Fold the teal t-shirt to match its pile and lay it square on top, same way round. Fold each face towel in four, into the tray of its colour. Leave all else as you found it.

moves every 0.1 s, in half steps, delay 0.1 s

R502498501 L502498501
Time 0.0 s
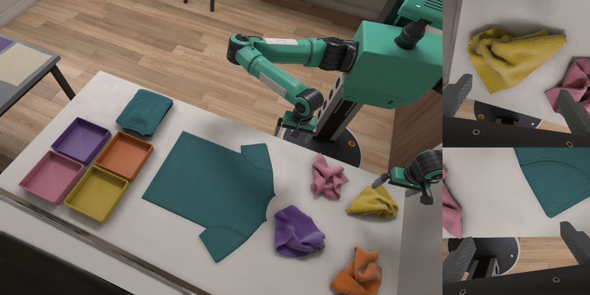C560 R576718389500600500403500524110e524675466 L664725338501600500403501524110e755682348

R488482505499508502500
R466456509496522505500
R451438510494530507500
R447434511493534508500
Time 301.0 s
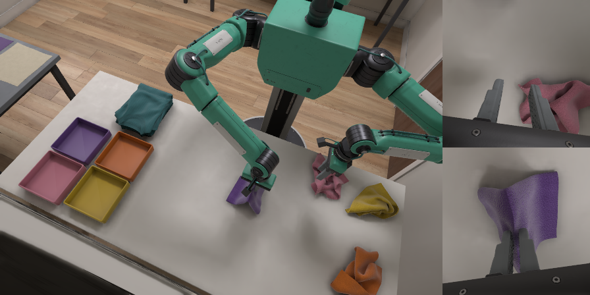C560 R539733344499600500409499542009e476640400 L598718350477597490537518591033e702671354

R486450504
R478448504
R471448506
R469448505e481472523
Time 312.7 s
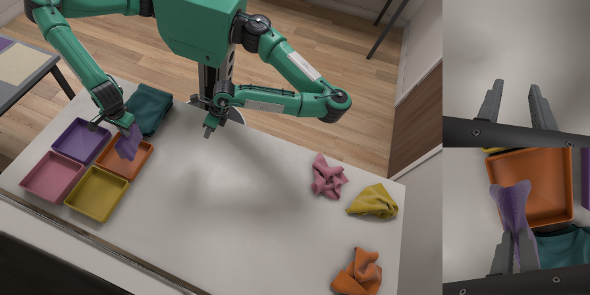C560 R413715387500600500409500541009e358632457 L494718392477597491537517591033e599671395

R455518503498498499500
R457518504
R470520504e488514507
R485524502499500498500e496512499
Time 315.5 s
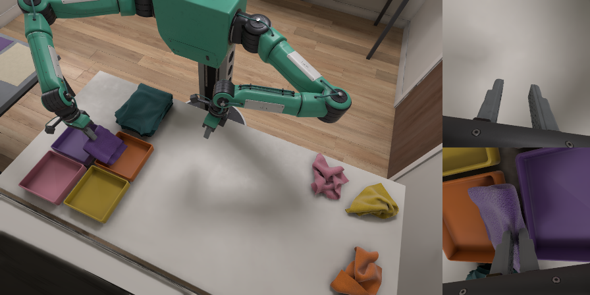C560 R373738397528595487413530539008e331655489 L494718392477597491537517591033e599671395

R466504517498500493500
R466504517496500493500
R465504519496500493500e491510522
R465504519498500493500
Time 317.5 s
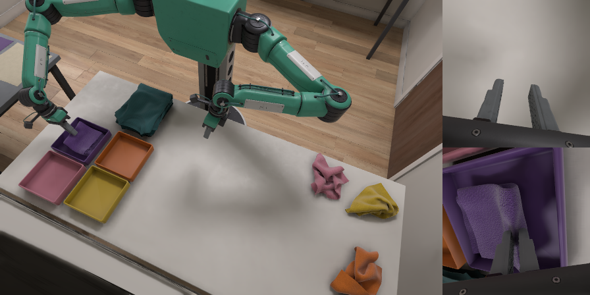C560 R347751409539591483417542536008e326665504 L494718392477597491537517591033e599671395

R504514499
R504514501
hold
hold
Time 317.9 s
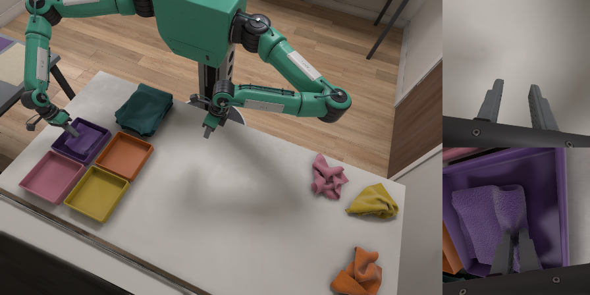C560 R348754409539591483417542536008e327666504 L494718392477597491537517591033e599671395

R502500501
hold
hold
hold
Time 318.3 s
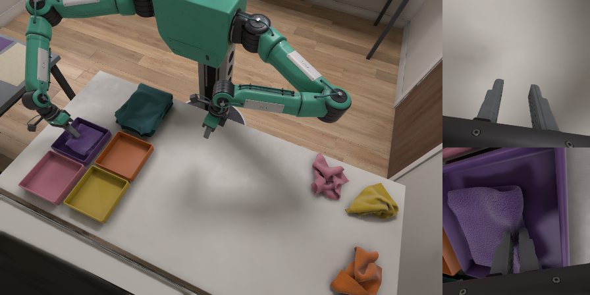C560 R348754409539591483417542536008e327666504 L494718392477597491537517591033e599671395

R497496503501500502500
R493496504502500507514
R497494503503500509500
R502494501503500509500
R504492499504500507500
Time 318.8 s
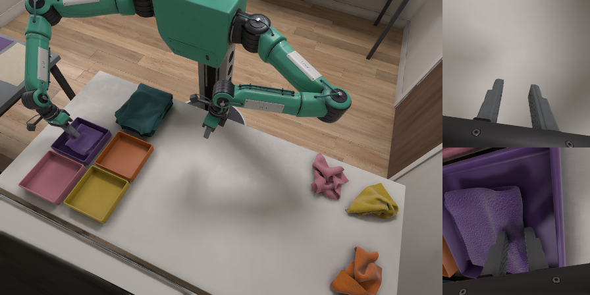C560 R347754409534593485415537537022e327664503 L494718392477597491537517591033e599671395

R504490501504500507500
R501482502504500507500
R499476504504500507500
R497472503502500507500
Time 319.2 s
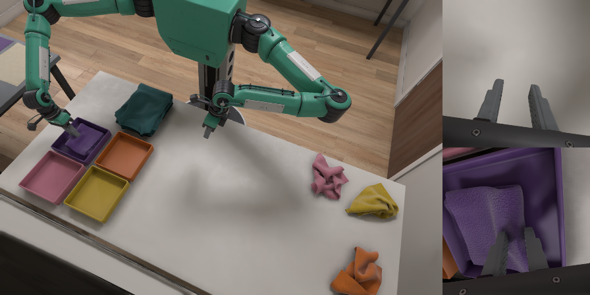C560 R347751409529595487413532538022e327662502 L494718392477597491537517591033e599671395

R499470502502500507500
R502460501505500512500
R507450498508500517500
R511446497508500517500e509460478
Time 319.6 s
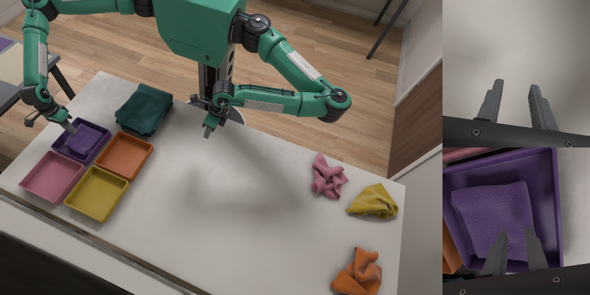C560 R347744409522597490411524539022e327657501 L494718392477597491537517591033e599671395

R513446500508502517512
R521442506507510512500
R531442514507518511520
R539442518506522508500
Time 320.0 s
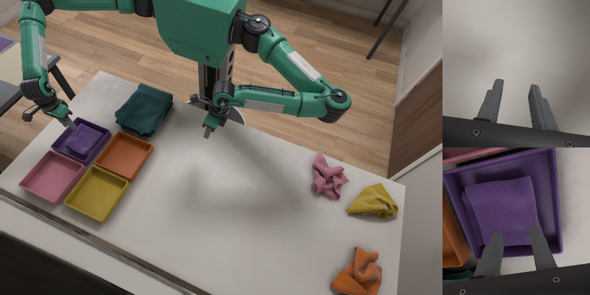C560 R350733409511599494411513544044e329649500 L494718392477597491537517591033e599671395

R540442518506524508512
R540442518506524508500
R540442518506524508512e510462495
R539442518504524507500e511464493
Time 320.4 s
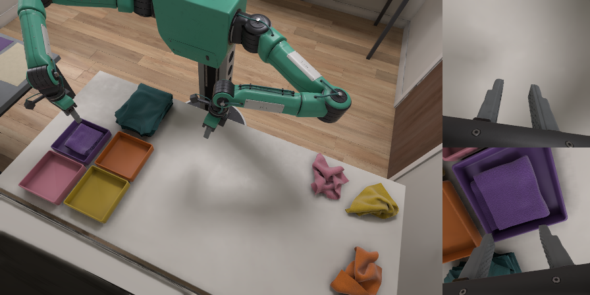C560 R360719413503600498421504561070e330641501 L494718392477597491537517591033e599671395

R537446517505522506500e511466493
R524466511503512503500
hold
hold
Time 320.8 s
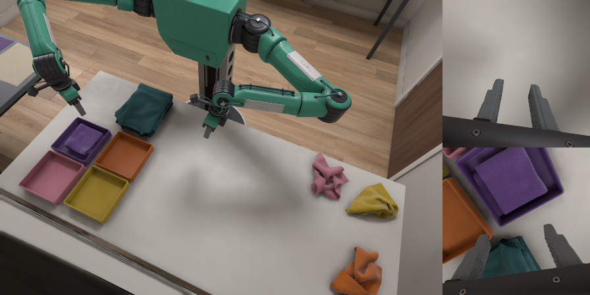C560 R365712415500600500428500569070e331637500 L494718392477597491537517591033e599671395

R499500502500500500500
hold
hold
hold
hold
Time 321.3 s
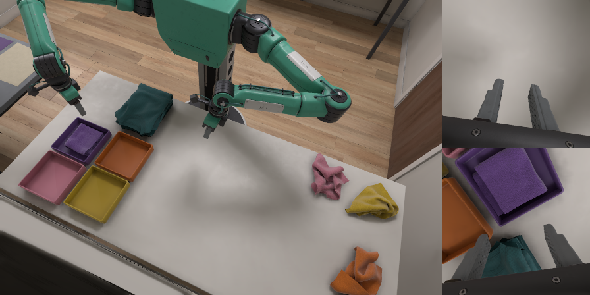C560 R365712415500600500428500569070e331637500 L494718392477597491537517591033e599671395

B500502500
B500508500
B499518500
B499528500
B498536500
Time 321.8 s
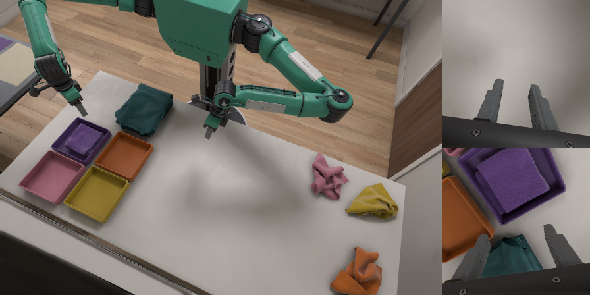C560 R370713413500600500428501569070e337637498 L499718390478597491537517591033e605671392

B498544500
B498552500
B498558500
B497563500
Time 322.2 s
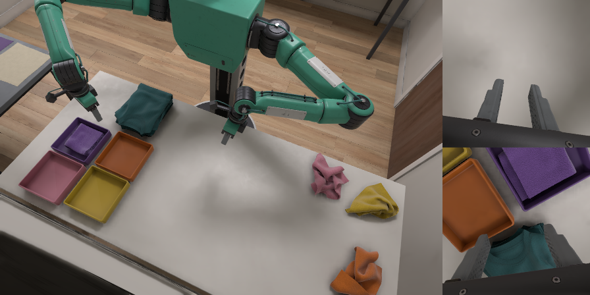C560 R387712407500600500428501569070e357637490 L516718383477597491537517591033e625671385

B497567500
B497571500
B497572500
B497572500
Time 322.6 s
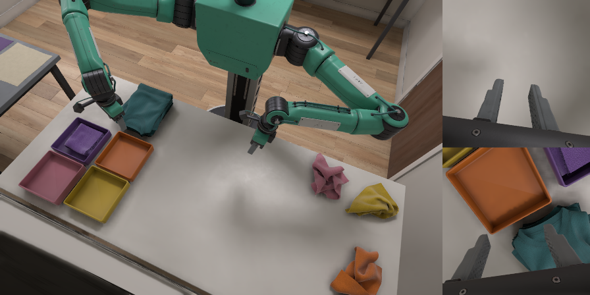C560 R414712396500600500428500569070e384637480 L543718373477597491537517591033e652671374

B497571500
B497567500
B497563500
B497559500
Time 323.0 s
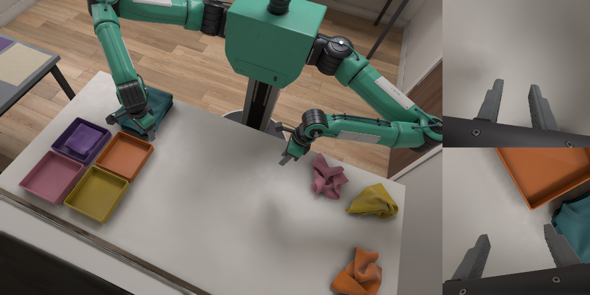C560 R442712385500600500428500569070e411637469 L571718362477597491537517591033e679671364

B498553499
B498546500
B498537500
B498528500
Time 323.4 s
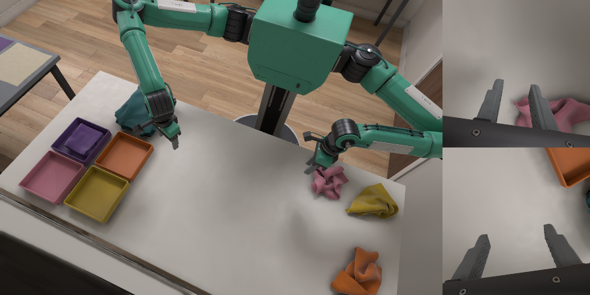C560 R462712377500600500428500569070e429637462 L591718354477597491537517591033e697671356

B499519500
B500509500
hold
hold
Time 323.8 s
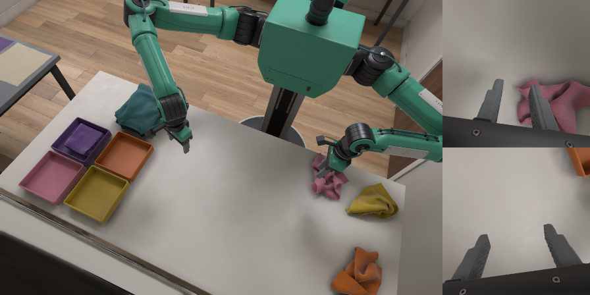C560 R468712375500600500428500569070e434637461 L597718352477597491537517591033e702671354

hold
hold
hold
hold
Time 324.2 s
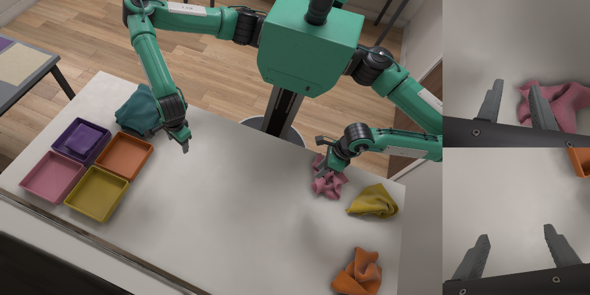C560 R467712375500600500428500569070e434637460 L597718352477597491537517591033e702671354

hold
L517502505499512498500
L535506508499526496500
L543508509499530496500
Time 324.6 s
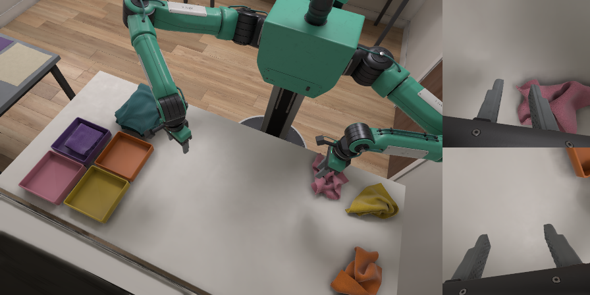C560 R467712375500600500428500569070e434637460 L599719352478597492543517589033e705671357

L543506509499530496500
L541506508500530494500
L542506506498530493500
L542508506498530493500
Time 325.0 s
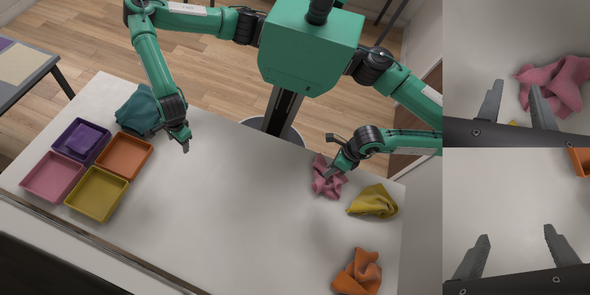C560 R467712375500600500428500569070e434637460 L608720354480598497562515577033e712670363

L543508509499532496500
L541508508499532496500
L541506508500530494500
L543506509500530494500
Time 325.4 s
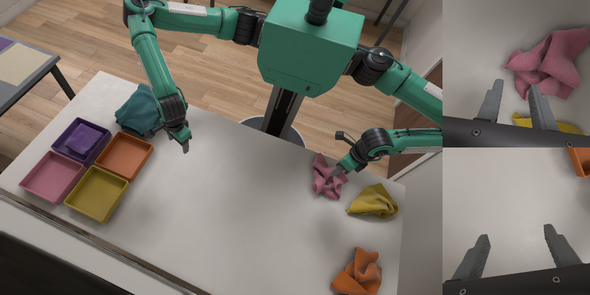C560 R467712375500600500428500569070e434637460 L617722355483599500579513560033e718669370

L541508508500530494500
L541508508498530493500
L542508506497530495500
L537512509497530497500
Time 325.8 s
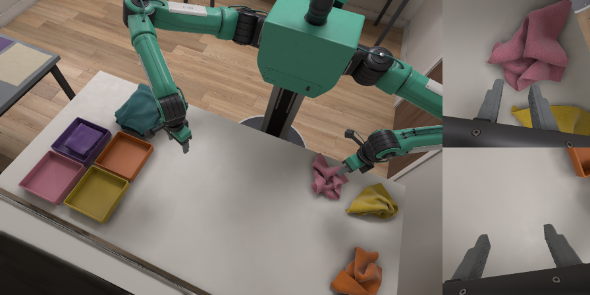C560 R467712375500600500428500569070e434637460 L625724356488599503591510541033e723667376

L532516512498530499500
L528520512498530499500
L528520510496532501500
L528520510496532501500
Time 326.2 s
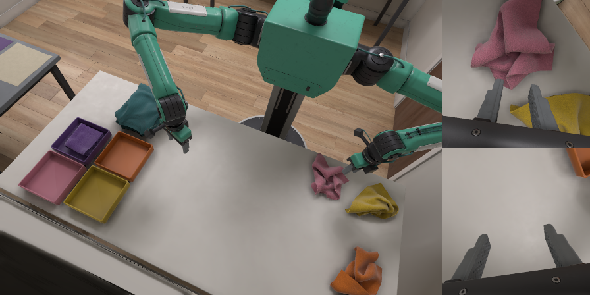C560 R467712375500600500428500569070e434637460 L632728358489599504598510520033e728666383

L530520513496530501500
L528520512496530501500
L528520512496530501500
L528520512496530501500
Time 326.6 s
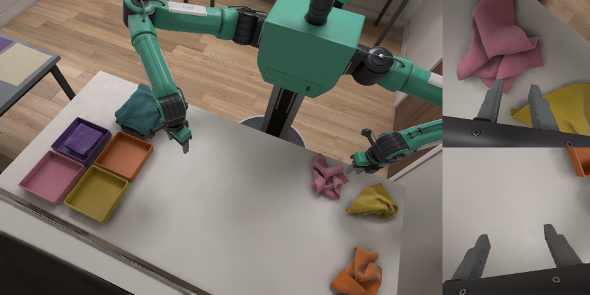C560 R467712375500600500428500569070e434637460 L638733360489599503599511497033e731664389

L528520510496530499500
L528520510498530499500
L526520510498530501500
L516526509498518501500
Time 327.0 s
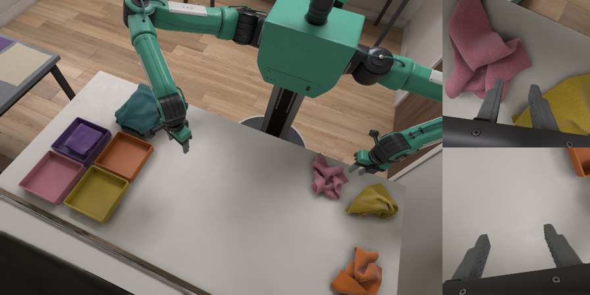C560 R467712375500600500428500569070e434637460 L645738362490599504595511472033e734662395

L503532505
L497536503
L495534503500500500500
L499520504
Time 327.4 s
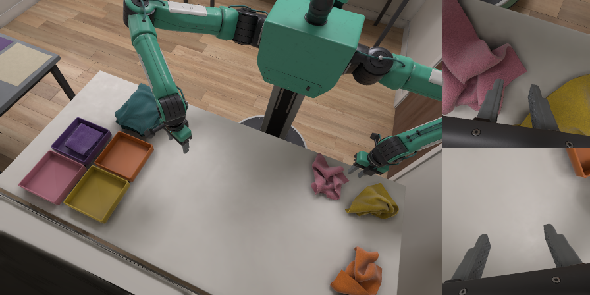C560 R467712375500600500428500569070e434637460 L645745363490599504595511469033e733663393

L499506502
hold
hold
L501506502500502500500
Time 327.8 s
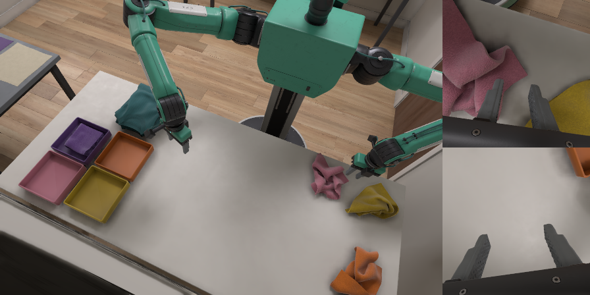C560 R467712375500600500428500569070e434637460 L645746363490599504595511469033e733663393

L503514503
L505518506500504500500
L503520505
L503520503498504499500
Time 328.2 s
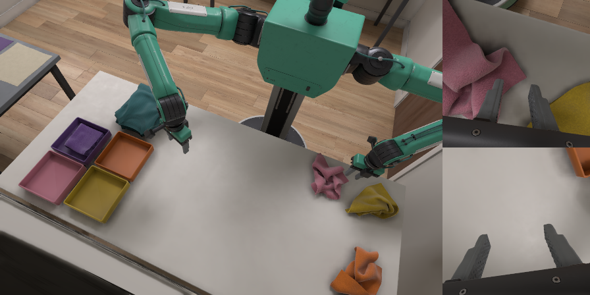C560 R467712375500600500428500569070e434637460 L645750364490599504594511467033e733664393

L503518503
L501516502500502500500
L499516502
L499516502
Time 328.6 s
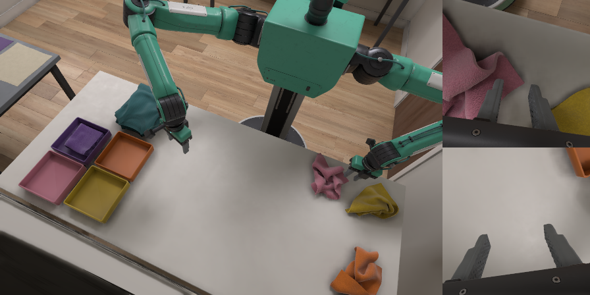C560 R467712375500600500428500569070e434637460 L646754364490599504593511465033e732665391

L501516502
hold
hold
L499498502
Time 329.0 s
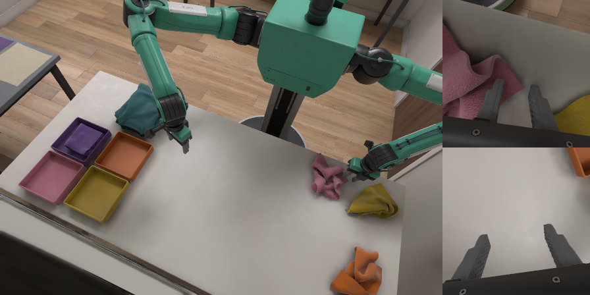C560 R467712375500600500428500569070e434637460 L646757364490599504593511465033e732665391

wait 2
L499504502
L499508502
L499512502
L500512500
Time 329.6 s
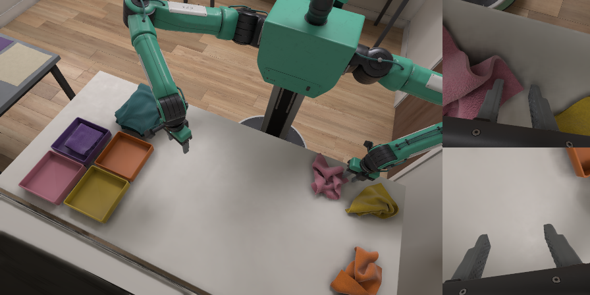C560 R467712375500600500428500569070e434637460 L646758364490599504593511466033e731666390

L499512502
L501510502
L501506502
hold
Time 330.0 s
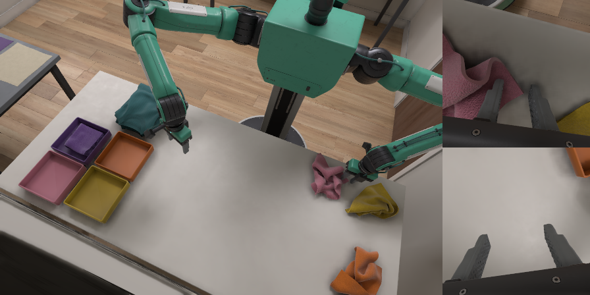C560 R467712375500600500428500569070e434637460 L646760364490599504593511465033e731667389

hold
L499502502
L495502503500500500495
L493500504
L490500505499500502495
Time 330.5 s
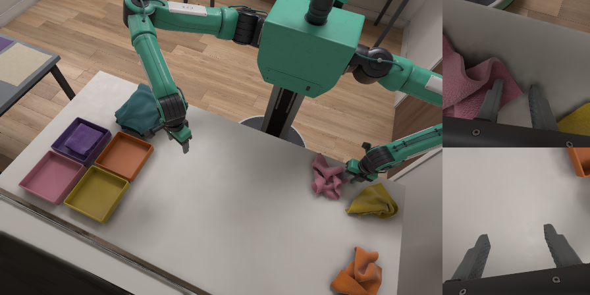C560 R468712375500600500428500569070e434637460 L645760364490599504593510465028e731667388

L492500506499500502495
L494500507500500500495
L492498506500500500495
L490498505500500500495
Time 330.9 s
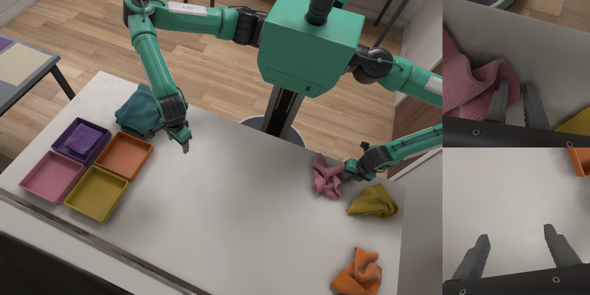C560 R467712375500600500428500569070e434637460 L643760365490599504593511466018e730668388

hold
L497500503500500500497
hold
L499500502500500500497
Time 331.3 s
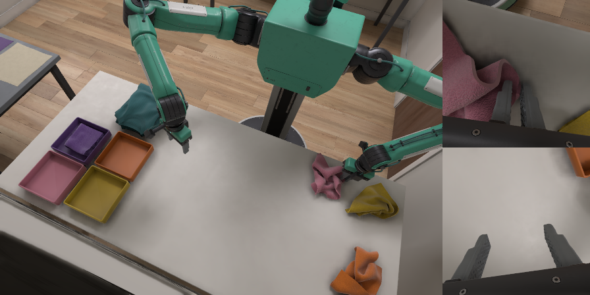C560 R467712375500600500428500569070e434637460 L642760365490599504593511466011e730668387

hold
L502500501500500500497
hold
hold
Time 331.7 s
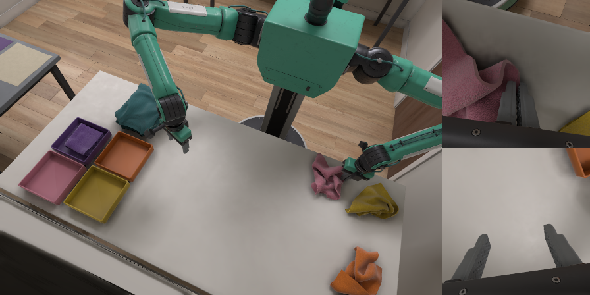C560 R467712375500600500428500569070e434637460 L642760365490599504593511466003e730668387

hold
L502500501500500500497
hold
hold
L499500502498500499504
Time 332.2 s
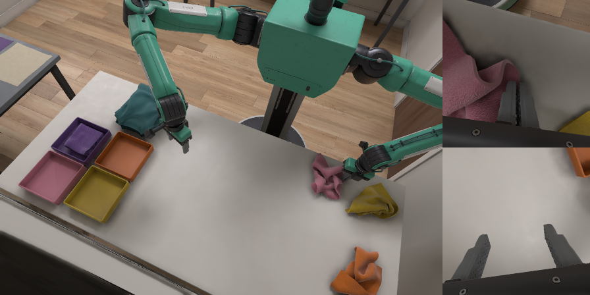C560 R467712375500600500428500569070e434637460 L642760365490599504593511466002e730668387

hold
hold
hold
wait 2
L499490502501500498500
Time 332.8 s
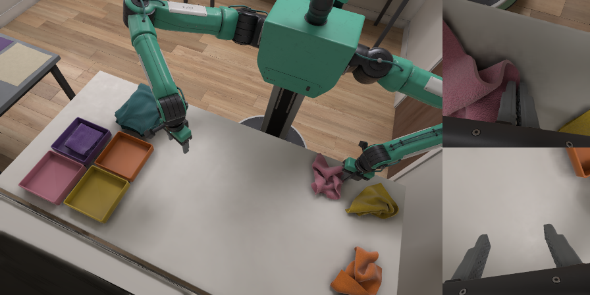C560 R467712375500600500428500569070e434637460 L642760365490599503593511466003e730668387

L499478502499498498500
L498470499499496498500
L498470499499496496500
L498470501499498496500
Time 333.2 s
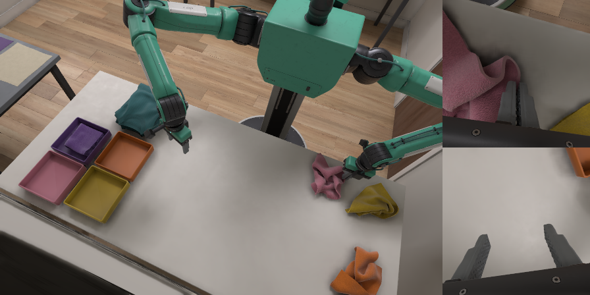C560 R467712375500600500428500569070e434637460 L642755365492600503594508467003e730667387

L498470501499498496500
L498470499499498498500
R501498502500502500500 L496470501499496498500
R506492502504510495500 L492462500499492498500
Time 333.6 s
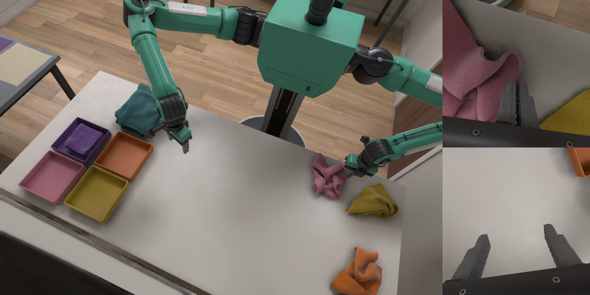C560 R467712375500600500428500569070e434637460 L642750364494600502595506469003e730667388

R508484500505518489497 L486452498499488498500
R508480500508522486500 L482448499501484498500
R510480501508524486497 L480448498501484496500
R511482499508524486500 L482448499499484496500
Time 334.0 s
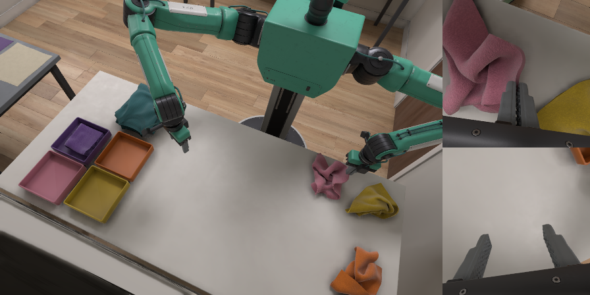C560 R469709375508600504438502578065e434637459 L638740364496600501597504478003e729667385

R511482499508524486500 L482448497499486498500
R513480500508524486500e502502492 L482448499501486498500e486494477
R512480502508522486496e504494495 L484448499501484498500
R510480501508522486500e502498494 L482448497499484498500
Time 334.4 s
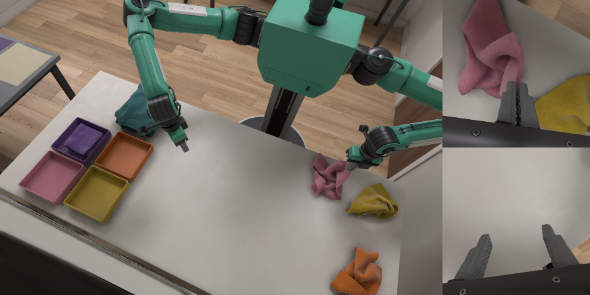C560 R472705375521598508454502589061e435636459 L634728363498600500599502490003e726666381

R511480499508524488500e501500496 L482450499501486498500
R511482499508524488500e501500496 L482448499501484498500
R511482499506522485497 L482448499501484498500
R514478496503520482500 L475450495501482498500
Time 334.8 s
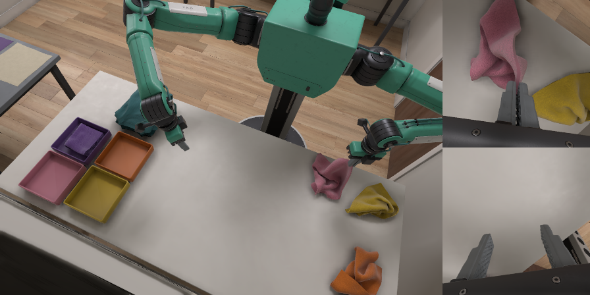C560 R474702374530595510468500595058e435636459 L631718362499600500600501500003e723665375

R518480495502518478500 L465454492501480498500
R520480496501518477500 L460456488501480498500
R520480496501518477496 L460454488500480500500
R520478496501518477500 L461454491500480500500
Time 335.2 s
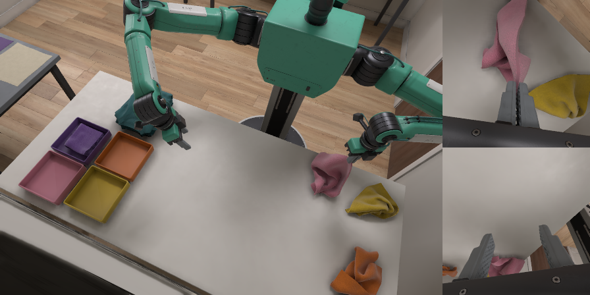C560 R477698372545589506482503598054e433639461 L623709360500600500599500513003e714664365

R521478494501516477500 L461454491500478500500
R521478494499516477500 L462454489500478500500
R520480496499518477497 L460454488499480502500
R520478496501518477500 L460454488500480500500
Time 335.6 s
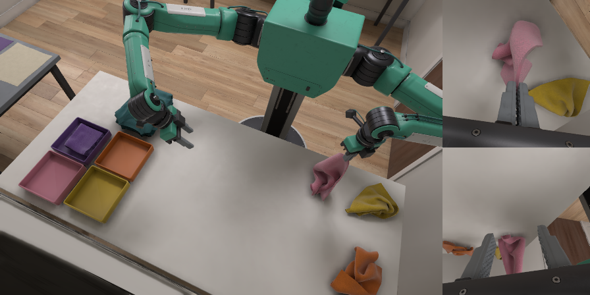C560 R481694371560580499495504600051e432642464 L615699357500600500596500529003e705662357

R521476494501516477500 L461454491500478500500
R519478493501516477500 L462454489500478500500
R519478493501518477496e496508513 L462456489500480500500
R519476493499518477500 L462454489500480500500
